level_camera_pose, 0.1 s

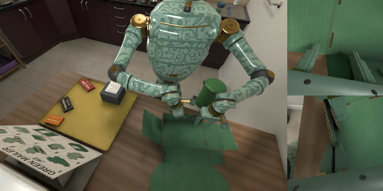R 236 645 388, 53 85 -4, -7 0 -100, 3. L 337 669 358, -14 99 1, -99 -14 8, 60. Base. Camera 702, 1 77 64, 100 -2 0
R559661347553585496493500400003 L584667340486599501401486508060 B500500500

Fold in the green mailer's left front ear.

R559662347553585495493498400000 L592667332485599501401485508060
